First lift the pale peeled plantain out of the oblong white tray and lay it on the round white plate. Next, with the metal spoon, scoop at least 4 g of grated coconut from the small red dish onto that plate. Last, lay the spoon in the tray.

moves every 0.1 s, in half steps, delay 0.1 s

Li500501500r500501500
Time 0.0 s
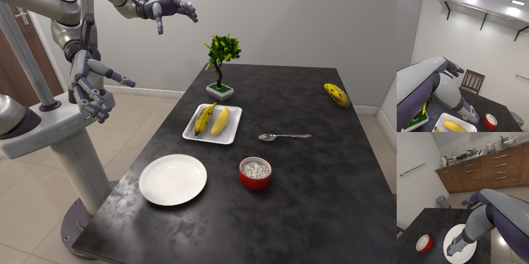C536 R446561378578560483473507404106t516488636i528615637m505616638r482616634 L479538462543544421411534470106t517512636i528385637m505384638r482384634

R499494496 L502502498502500500500t500494501i499506501m500506500r501506500
R499486490500500498500 L505508495506500501500t500489501i499511501m500512500r501512500
R495470481497500496500 L509514491514502502500t500488501i499513500m500512500r501512500
R494454471497500494500 L514522488523502503500t500488500i499511500m500512500r501512500
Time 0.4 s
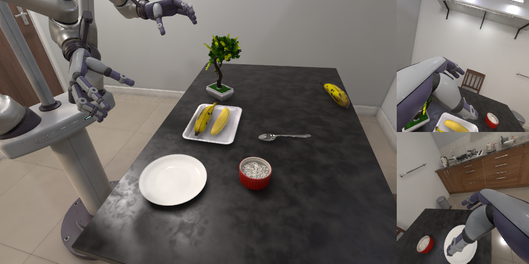C536 R445558376579559482474506404106t516488636i528615637m505616638r482616634 L480540461542549423410535473091t517502637i527396638m505395638r483394634

R492440461497500490500 L518530483527502504500t500489500i499510500m500512500r501512500
R491430455497500490500 L521536481533502505500t500489500i499512500m500512500r501512500
R489424451497500490500 L523538478535502505500t500488500i499511500m500512500r501512500
R488422449496500488500 L523538476535502505500t500497500i500501500m500501500r500504500
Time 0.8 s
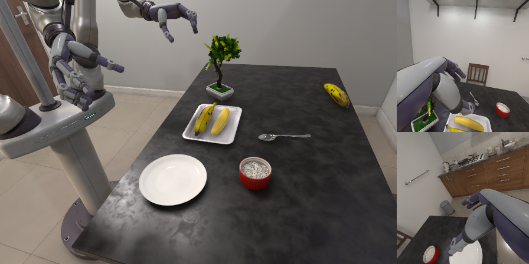C536 R444543366582553481474506404106t516488636i528615637m505616638r482616634 L484548457539566436409537482063t517489637i526410638m505409638r485409634

R491426453494500489500 L523540476537502505500t501485498i500506499m500504499r500504500
R492436457495502491500 L525540476537502505500t500499500i500503500m500503500
R493452469497500492500 L525540476537504505500t500495500i500505500m500504500
R495468481 L523540476537504507500t500485498i499511499m500508499
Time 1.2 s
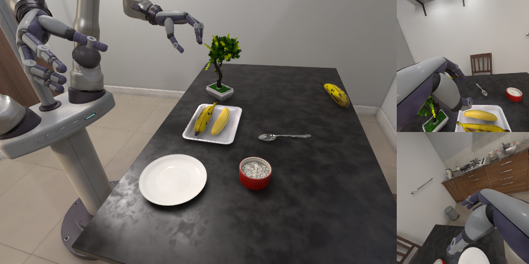C536 R442529357586547479474504403106t516488636i528615637m505616638r482616634 L489558453536583456407537494052t517482637i526414638m506413638r485412634

R496482488 L522542474537502507500t500502500i500499500m500501500
R499494496500500498500 L524542474537502505500i500497500m500499500
L522542474535504505500
L523542476537504505500
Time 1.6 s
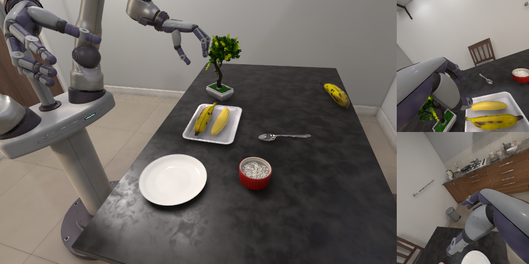C536 R441526356586546479474505403106t516488636i528615637m505616638r482616634 L494567448531593480406533506052t517483637i526414638m505414638r485413634

R500500500 L522542474537504505500
L524544474537502505500
L525544476535502505500
L524542474535504505500
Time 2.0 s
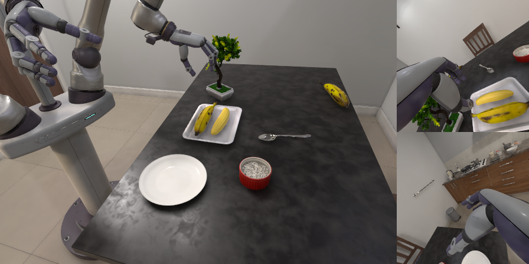C536 R441526356586546479474505403106t516488636i528615637m506616638r482616634 L499577444527596506405526516054t517484637i526413638m506413638r485413634

L522544474535504503500
L522544474535502503500
L524546474537502505500
L524546474537502505500
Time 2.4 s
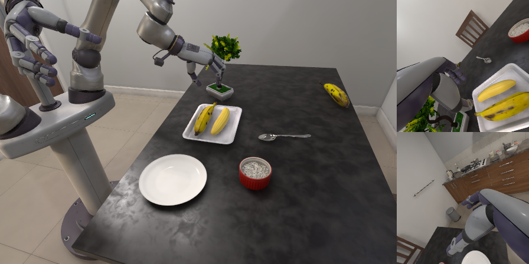C536 R441526356586546479474505403106t516488636i528615637m506616638r482616634 L504587439524592532404516525054t517484637i526413638m506413638r485413634

L522546474535502505500
L522546474537504505500
L523546476537504503500
L522548474537502503500
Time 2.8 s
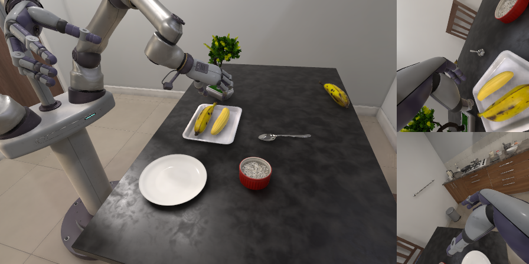C536 R441526356586546479474505403106t516488636i528615637m506616638r482616634 L509596435522580556405505530054t517484637i526413638m505413638r485413634

L523544476533502503500
L519538479529504504500
L514530486523502503500
L508522489516502502500
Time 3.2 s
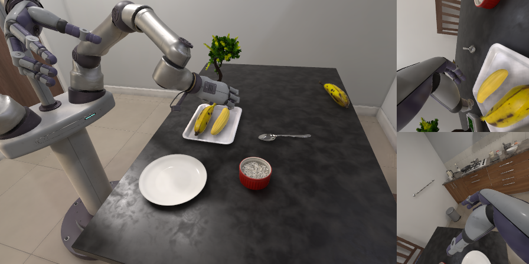C536 R441527356586546479474505403106t516488636i528615637m506616638r482616634 L513604431520567572405495531054t517484637i526413638m505413638r485413634

L505510495
L502504498
hold
hold
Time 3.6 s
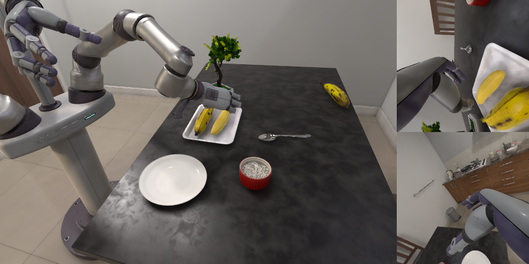C536 R441526356587546479474505403106t516488636i528615637m506616638r482616634 L514606431521564574405494532054t517484637i526413638m505413638r485413634

L500502502
L501510506
L501522510
L502538516
L503550522502498500500
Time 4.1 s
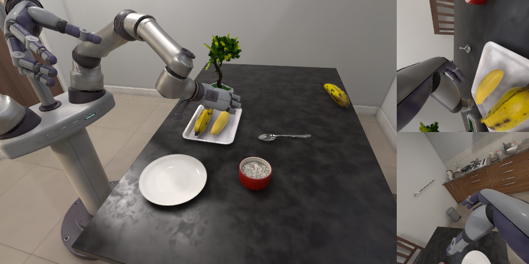C536 R441526356587546479474505403106t516488636i528615637m506616638r482616634 L514609432521564574405494532054t517484637i526413638m506413638r485413634

L503552520
L502546514500500500500
L501536508
L501532504
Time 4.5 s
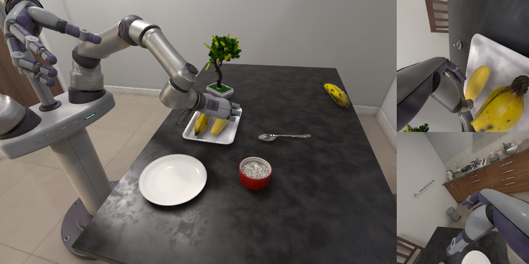C536 R441526356587546479474505403106t516488636i528615637m506616638r482616634 L514620436520564574405494531054t517484637i526413638m506413638r485413634

L500524502
L502514502
L500508500
hold
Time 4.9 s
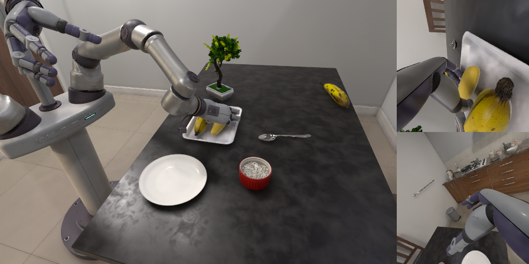C536 R441526356587546479474505403106t516488636i528615637m506616638r482616634 L515624437520564574405494531054t517484637i526414638m506413638r485413634

hold
hold
Lt500494500i500505500m500505500r500505500
hold
Lr500505500
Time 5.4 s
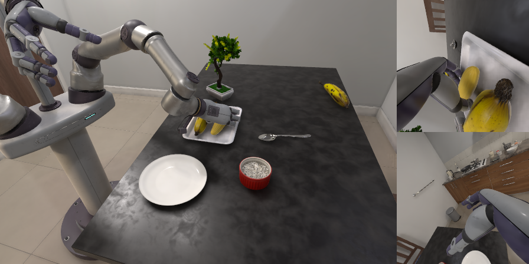C536 R441526356587546479474505403106t516488636i528615637m506616638r482616634 L515624437521564574405495531047t517480637i525416638m505417638r485416634

Lt500496500i500505500m500505500r500505500
Lt500496500i500505500r500505500
Lt500501500i500505500m500504500r500505500
Li500505500m500504500r500505500
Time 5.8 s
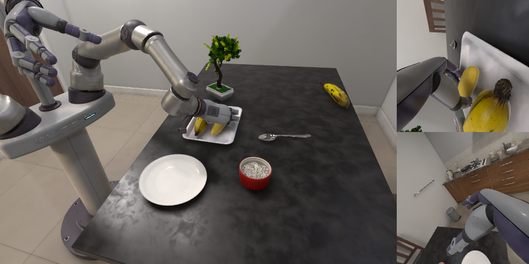C536 R441526356587546479474505403106t516488636i528615637m506616638r482616634 L515624437521564574405495531039t517477637i525421638m505422638r486422634

Li500505500m500504500r500505500
Li500505500m500504500r500505500
Li500505500m500499500r500505500
Li499505500r500505500
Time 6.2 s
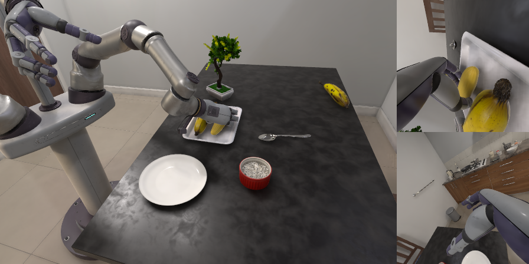C536 R441526356587546479474505403106t516488636i528615637m506616638r482616634 L515624436521564574405495531037t517479637i524426638m506425638r486428634

Li500503500r500505500
Lt500494499i500503499m500503500r500502500
Lt500488498i500505498m500505499
Lt501485498i499507498m500506499
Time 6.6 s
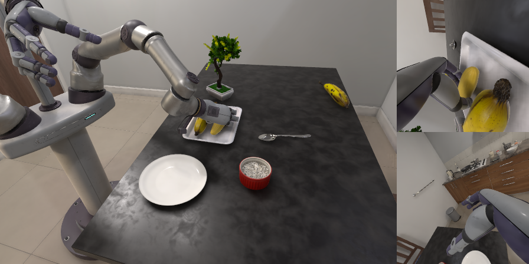C536 R441526356587546479474505403106t516488636i528615637m505616638r482616634 L514624437521564574405494531035t517478636i524428638m506426638r487432634

Li499508498
L500500500t501487498i499509498m500505499r500501500
Li499510498
Lt500490498i499508498
Lt500492499i499507498m500503499
hold
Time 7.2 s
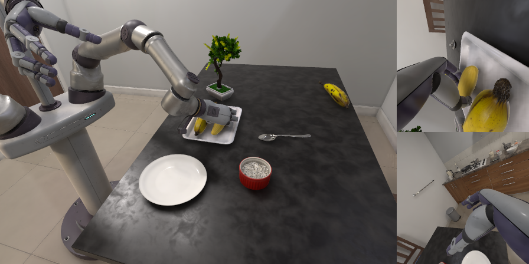C536 R441526356587546479474505403106t516488636i528615637m506616638r482616634 L515624436520564574405494531032t517476637i524428638m505427638r487433634

L500498500
L500494500
L500484500
L498472500
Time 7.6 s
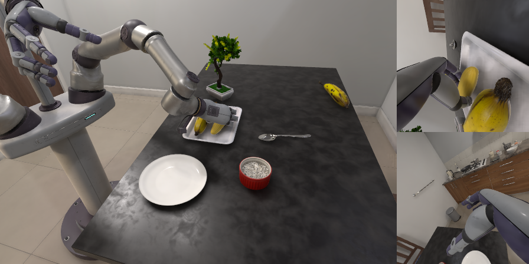C536 R441526356587546479474505403106t516488636i528615637m506616638r482616634 L514623437520564574405494531033t517477637i524429638m505427638r487433634

L494460499
L487450496500502500500
L480450485500506500500t501489498m500503499
L471460468500510500500t501487498i499508498m500504499
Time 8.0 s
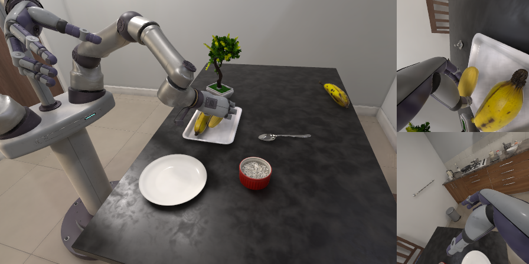C536 R441526356587546479474505403106t516488636i528615637m506616638r482616634 L512613435522564574406494533033t517477637i524429638m505427638r487433634

L462476451500514500500
L456490436500518500500
L453498426500522500500t501487497m500504498
L450504423500522500500
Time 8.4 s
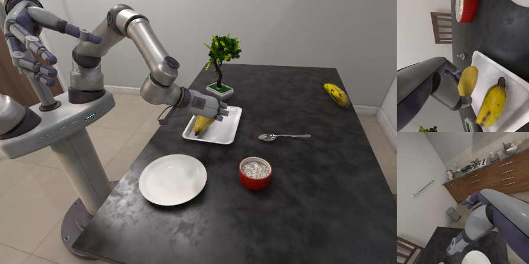C536 R441527356586546479474505403106t516488636i528615637m506616638r482616634 L503610422532564570411495546032t517476637i524428638m505427638r487433634

L448506423500522500500
L448506421500524500500
L450504421500524500500
L450504423500524500500
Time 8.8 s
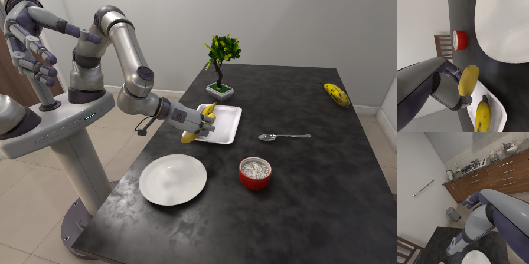C536 R441526356586546479474505403106t516488636i528615637m506616638r482616634 L492611404544564563421495561032t517475637i524428638m505427637r487433634

L450504421500524502500
L450504421500524500500
L450506421500524500500
L450504423498524500500
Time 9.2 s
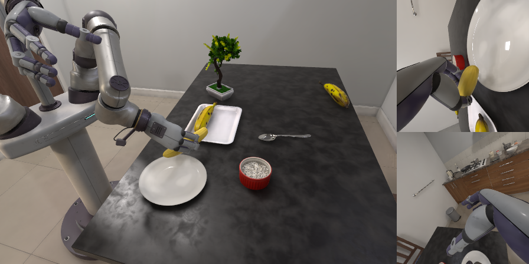C536 R441526356586546479474505403106t516488636i528615637m505616638r482616634 L481613386555564554433494574032t517475637i524428638m505427637r487433634

L453504430498522500500t499488498
L458504437500520500500
L468504450500516500500
L479502465500510500500
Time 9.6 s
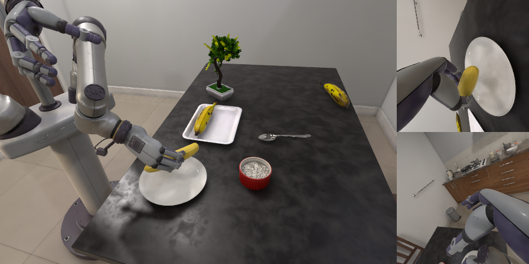C536 R441526356586546479474505403106t516488636i528615637m506616638r482616634 L473614372562564546445494583032t517476637i524428638m505427637r487433634

L487500480500506500500
hold
L500498500498502500500
hold
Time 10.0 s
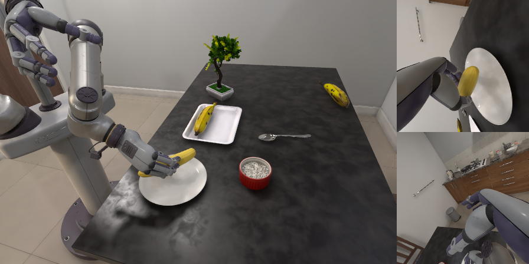C536 R441527356587546479474505403106t516488636i528615637m505616638r482616634 L471614370563564544447494585032t516476637i524428638m505427637r487433634

hold
L502508500
L502518498
L501528496
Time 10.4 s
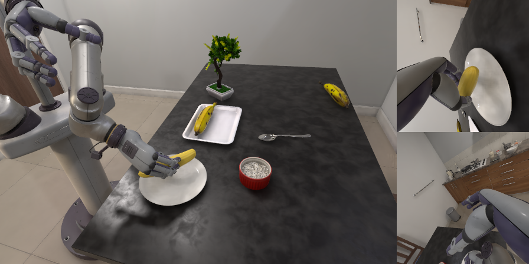C536 R441526356587546479474505403106t516488636i528615637m505616638r482616634 L471616370563564543447495585032t516476637i524428638m506427637r487433634

L499532496
L500532498
L500526498
L500518500
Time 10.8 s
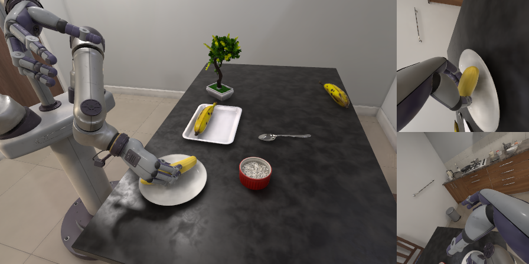C536 R441526356587546479474505403106t516488636i528615637m505616638r482616634 L471622369563564543447495585032t516476637i524428638m505427637r487433634

L500510500
hold
Lt501491498i500507498m500503499
L500500500t500497500i500502500m500501500
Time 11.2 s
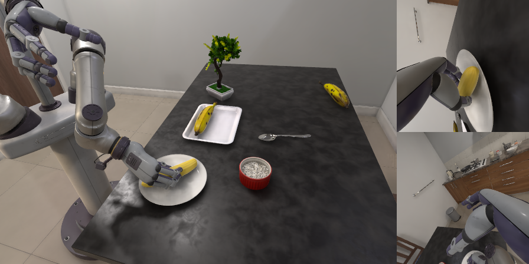C536 R441526356587546479474505403106t516488636i528615637m505616638r482616634 L471624369563564543447495585032t516476637i524428638m506427637r487433634

Lt500501500i500499500m500499500r500499500
Lt500501500i500498500r500498500
Lt500501500i500498500m500498500r500497500
Lt500502500i500498500m500497500r500497500
Lt500505500i501493500m500493500r499493500
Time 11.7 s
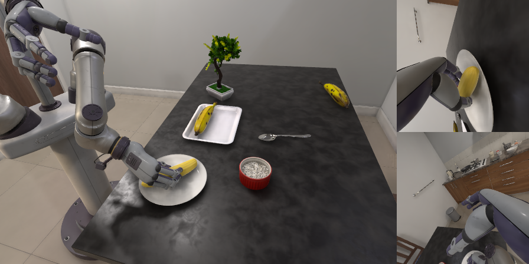C536 R441526356587546479474505403106t516488636i528615637m506616638r482616634 L471624369563564543447495585037t516478637i525426638m505424638r487430634

Lt500510500i501484499m500489500r499486500
Lt500508500i502482499m500489500r499487500
Lt500504500i502484499r499488500
Li501490499r499492500
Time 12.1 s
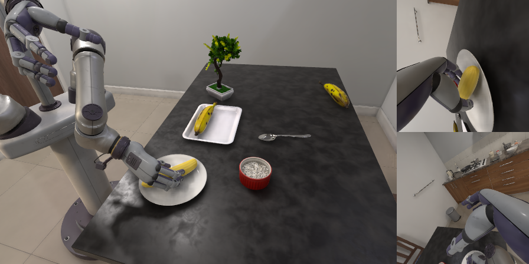C536 R441526356587546479474505403106t516488636i528615637m505616638r482616634 L472623369563564543447495585058t516486637i526411638m506413638r485417634

hold
Li500497500r500498500
Li500500501
Li500501501
Li500502501
Li500503500
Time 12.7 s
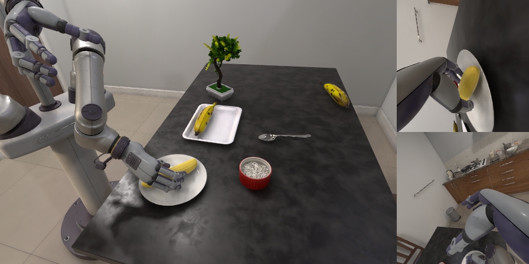C536 R441526356587546479474505403106t516488636i528615637m506616638r482616634 L471623369564564543447495585061t516486637i526407638m506411638r485411634

Li500504500
L500498502i500505500
L500488500i500505500
L500474500
L498462498i500501500
L493450497
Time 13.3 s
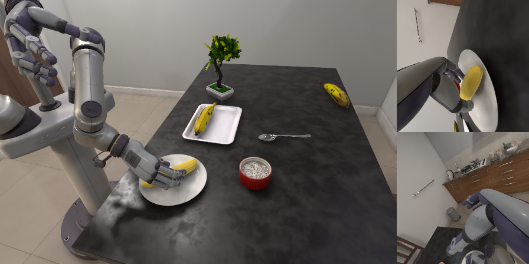C536 R441526356587546479474505403106t516488636i528615637m506616638r482616634 L471620369563564543447495585059t516486637i526412638m506411638r485411634

L491440495
L489434494
L491438491
L491450493
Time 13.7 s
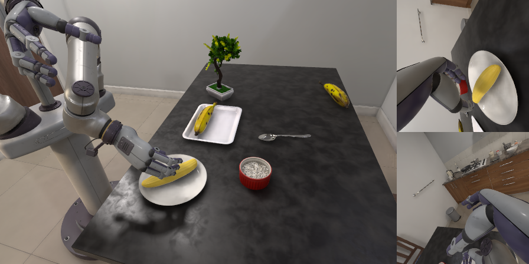C536 R441526356587546479474505403106t516488636i528615637m505616638r482616634 L469607368563564543448495585059t516486637i526412638m505411638r485411634

L493468497
L498486498
hold
L500500500
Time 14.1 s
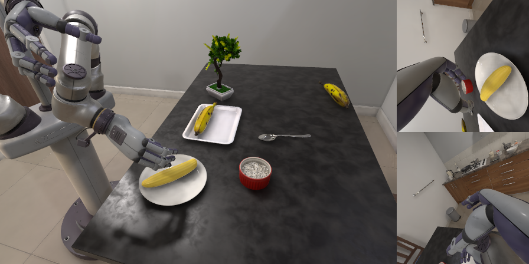C536 R441526356587546479474505403106t516488636i528615637m506616638r482616634 L468601367563564543447495585059t516486637i526412638m505411638r485411634

hold
Lt501499500i500499500
Lt518492501i501488500m500495501r500499500
Lt547467492i503466494m500478502r499488500
Lt559443475i506447482m500448495r497463496
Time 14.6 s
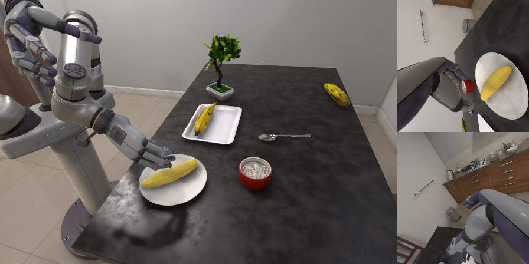C536 R441526356587546479474505403106t516488636i528615637m506616638r482616634 L468601367563564543447495585060t536478638i527398637m505404639r485408634

Lt541425456i506449475m500430476r494442482
Lt504428450i504464475m500444473r495448477
Lt485452466r497469480
Lt487481487i501495495m500494494r499490493
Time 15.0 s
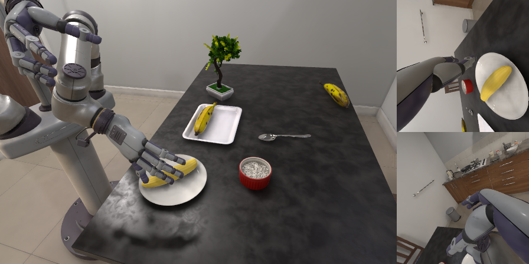C536 R441526356587546479474505403106t516488636i528615637m505616638r482616634 L468601367563564543447495585037t573393585i533345610m505334615r479348614

Lt493498501i500504504m500509508r500499500
Lt494509512i498512512m500554528r502523517
Lt486515517i497524519m500611509r508583520
Lt476520517i498521516m500622467r510619483
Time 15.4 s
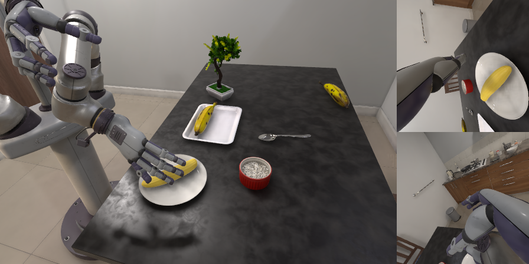C536 R441526356587546479474505403106t516488636i528615637m506616638r482616634 L468601367563564543447495585009t561397594i532356621m505387642r481373631

Lt476516510m500585444r508602449
Lt483507502i499509505r503551445
Lt493504501i499507503m500507482r501512475
Lt498503501m500502493r500503490
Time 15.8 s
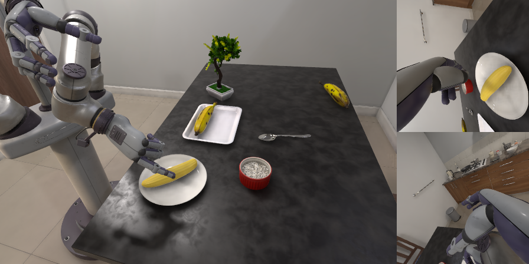C536 R441526356587546479474505403106t516488636i528615637m505616638r482616634 L468601367563564543447495585000t536411603i530373631m505472587r489474582

Lr500501495
L504500501498498502500
L509502503494494503500t500501500m500500499
L515504506489488506500r500500499
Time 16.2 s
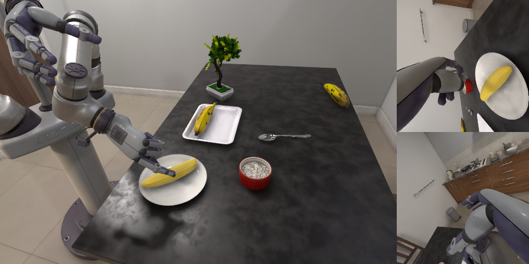C536 R441526356587546479474505403106t516488636i528615637m506616638r482616634 L469601367562566543446496584000t536414604i529376632m505473584r489475578

L520508509483486511500
L524508511480482513500
L526508512478478513500
L530510512476478514500
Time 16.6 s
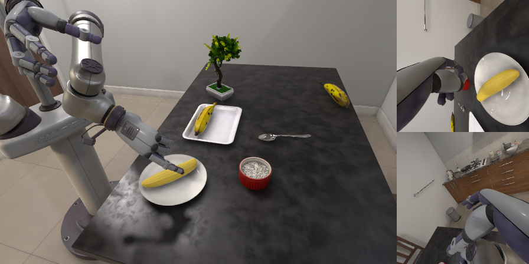C536 R441526356587546479474505403106t516488636i528615637m505616638r482616634 L473603369549577541435502576000t536414604i529376632m505473584r489475577

L530508512473478512500
L530508514473476512500
L528508512476476514500
L530508512478478513500
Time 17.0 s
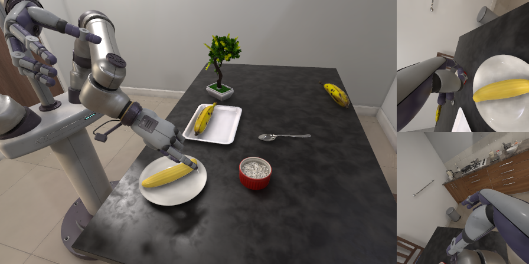C536 R441526356587546479474505403106t516488636i528615637m505616638r482616634 L479605371535588532422508562000t536414604i529376632m506473584r489475577

L530508512475478512500
L530508512475476512500
L528506514477476511500
L530506514477476511500
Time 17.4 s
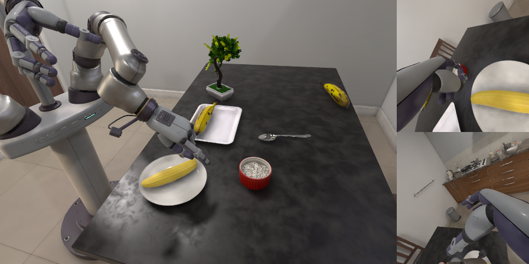C536 R441526356587546479474505403106t516488636i528615637m505616638r482616634 L485607374521595521411510545000t536414604i529376632m506473584r489475577

L532506513475476512500
L532506513475476512500
L530504514475474510500
L530504514477474509500
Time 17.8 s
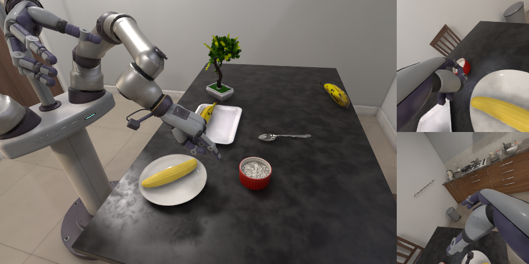C536 R441526356587546479474505403106t516488636i528615637m505616638r482616634 L492609376510599506404508525000t536414604i529376632m505473584r489475577

L530504512477476511500
L532504513477476511500
L533504515477474509500
L533504515477474509500
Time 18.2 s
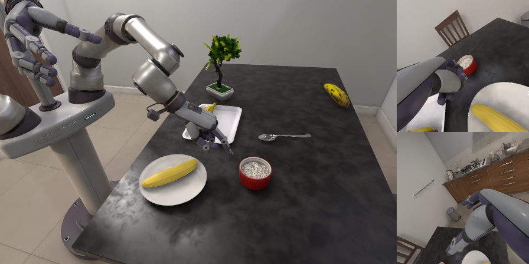C536 R441526356587546479474505403106t516488636i528615637m506616638r482616634 L498610378503599490400503505000t536414604i529376632m505473583r489475577

L533504515477474509500
L532502513477474509500
L533502515477474509500
L533504515477474507500
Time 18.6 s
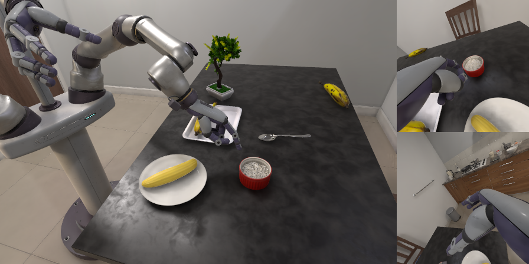C536 R441526356587546479474505403106t516488636i528615637m505616638r482616634 L505610380499596473401495485000t536414604i529376632m506473584r489475577

L535502517477474507500
L535500517477474509500
L535502519477474509500
L533502517477474507500
